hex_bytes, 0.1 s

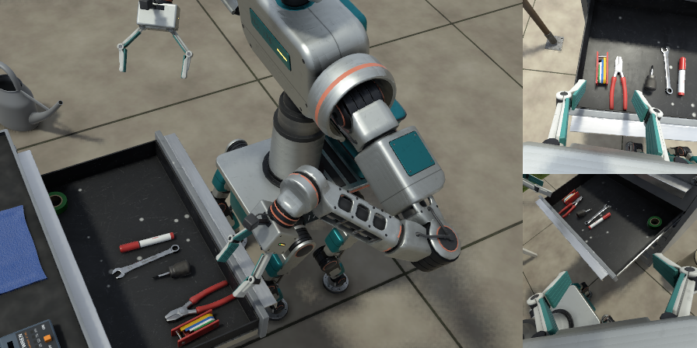R -191 1143 1326, -5 73 -68, -100 1 8, 144. L 29 1257 817, -51 82 -26, -39 4 92, 88. Camera 1398, 6 75 66, 100 -7 0

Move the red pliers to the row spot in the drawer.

8008008008008008000037D784484C8007A47CF7BE
